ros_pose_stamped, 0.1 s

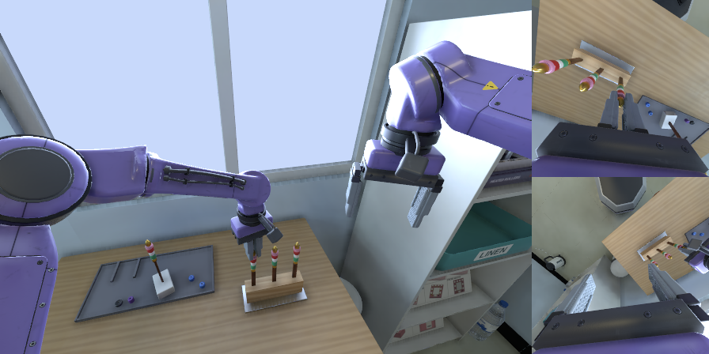R 478 -101 449, 0 0 -100, 0 100 0, 94. L 529 155 216, 0 0 -100, -67 75 0, 13. Base. Camera 138 22 699, 83 21 -51, 24 -97 0
right_pose: {position: {x: 0.4782, y: -0.1006, z: 0.4485}, orientation: {x: 0.002, y: 1.000, z: 0.002, w: 0.001}}
right_gripper: {position: 0.0940}
left_pose: {position: {x: 0.5294, y: 0.1550, z: 0.2159}, orientation: {x: 0.357, y: -0.934, z: 0.001, w: 0.001}}
left_gripper: {position: 0.0130}
base: {forward: 0.0000, left: 0.0000, turn_left: 0.000}

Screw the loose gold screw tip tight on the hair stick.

right_pose: {position: {x: 0.4783, y: -0.1004, z: 0.4485}, orientation: {x: 0.002, y: 1.000, z: 0.001, w: 0.000}}
left_pose: {position: {x: 0.5296, y: 0.1550, z: 0.2158}, orientation: {x: 0.054, y: -0.999, z: 0.003, w: -0.001}}
left_gripper: {position: 0.0000}
